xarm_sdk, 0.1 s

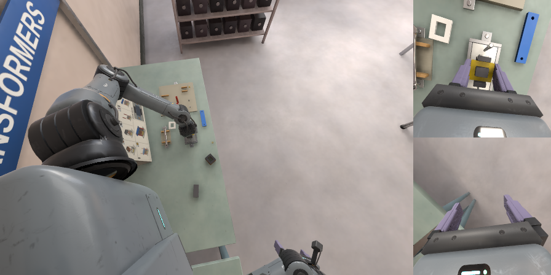R 398 -280 142, 18 15 -97, 68 -73 1, 94. L 276 444 37, 11 35 -93, 95 -31 0, 50. Base. Head 62 69. Camera 186 49 923, 17 32 -93, 88 -47 0
right.set_servo_cartesian([398.0, -279.8, 142.3, 179.1, -13.2, 43.2])
right.set_gripper_position(850)
left.set_servo_cartesian([276.1, 443.8, 37.0, -179.9, -21.7, 71.7])
left.set_gripper_position(448)
base.move(0.0, 0.0, 0.0)
head.move(62.1, 68.7)

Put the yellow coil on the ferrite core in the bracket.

right.set_servo_cartesian([397.9, -279.8, 142.1, 179.1, -13.2, 43.2])
left.set_servo_cartesian([276.1, 443.9, 37.0, -180.0, -21.6, 71.7])
left.set_gripper_position(583)
base.move(-0.1, -0.1, 0.0)
head.move(62.0, 68.7)
